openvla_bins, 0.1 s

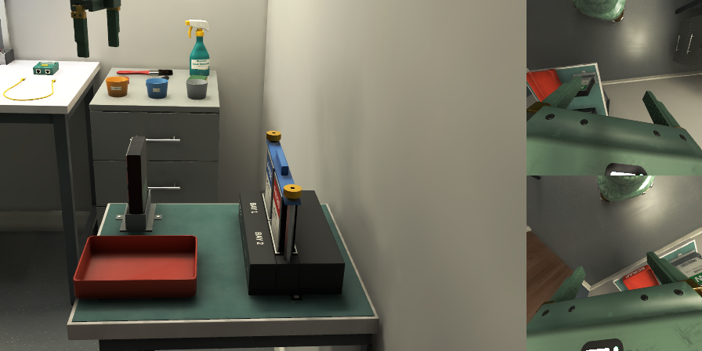R -467 -56 848, -5 92 39, 25 -37 90, 110. L -326 -258 1166, -5 92 39, 25 -37 90, 110. Base. Camera 1356, 5 -92 -39

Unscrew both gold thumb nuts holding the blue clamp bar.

128 128 128 128 128 128 255 128 128 128 128 128 128 255 132 126 129
